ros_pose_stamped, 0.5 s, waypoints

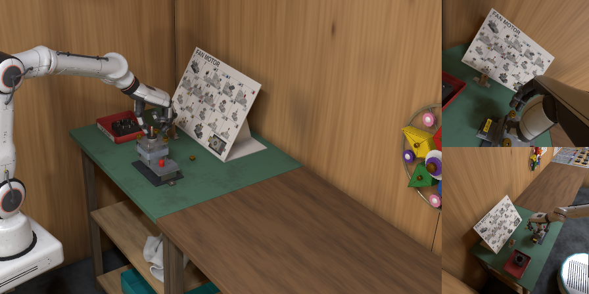R 660 43 132, 4 -1 -100, 95 -30 4, 34, tips 21 39 177, 34 94 178, 9 94 178, -14 57 94, -30 55 85. Camera -601 -1577 1217, 61 62 -49, 72 -69 2
pose: {position: {x: 0.6599, y: 0.0426, z: 0.1321}, orientation: {x: 0.807, y: 0.590, z: 0.012, w: 0.015}}
gripper: {position: 0.0340}
thumb: {thumb_x: 0.0213, thumb_y: 0.0386, thumb_z: 0.1768}
index: {index_x: 0.0336, index_y: 0.0937, index_z: 0.1781}
middle: {middle_x: 0.0089, middle_y: 0.0939, middle_z: 0.1780}
ring: {ring_x: -0.0138, ring_y: 0.0570, ring_z: 0.0938}
little: {little_x: -0.0300, little_y: 0.0554, little_z: 0.0847}

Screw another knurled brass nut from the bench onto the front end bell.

pose: {position: {x: 0.6600, y: 0.0424, z: 0.1321}, orientation: {x: 0.807, y: 0.590, z: 0.012, w: 0.014}}
gripper: {position: 0.0149}
thumb: {thumb_x: 0.0215, thumb_y: 0.0485, thumb_z: 0.1768}
index: {index_x: 0.0336, index_y: 0.0836, index_z: 0.1781}
middle: {middle_x: 0.0089, middle_y: 0.0837, middle_z: 0.1780}
ring: {ring_x: -0.0139, ring_y: 0.0571, ring_z: 0.0939}
little: {little_x: -0.0304, little_y: 0.0555, little_z: 0.0845}
